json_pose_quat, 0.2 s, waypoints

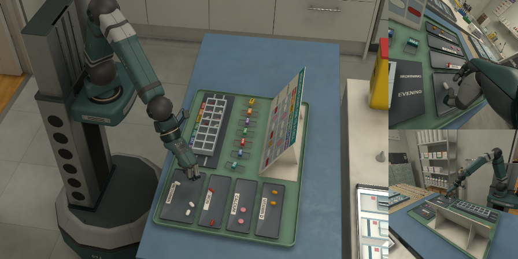R 479 -364 32, 1 -1 -100, 73 -68 2, 12, tips 18 28 107, 18 66 108, 7 44 74. Base. Camera 780 -1377 1275, -19 69 -70, 97 23 -3
{"arm": {"position": [0.479, -0.364, 0.032], "rotation": [0.007, 0.917, 0.399, 0.005], "gripper": 0.012, "thumb": [0.018, 0.028, 0.107], "index": [0.018, 0.066, 0.108], "middle": [0.007, 0.044, 0.074]}, "base": [0.000, 0.000, 0.000]}

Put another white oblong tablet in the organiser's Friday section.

{"arm": {"position": [0.481, -0.364, 0.026], "rotation": [0.011, 0.911, 0.411, -0.002], "thumb": [0.018, 0.027, 0.107]}, "base": [0.000, 0.000, -0.001]}
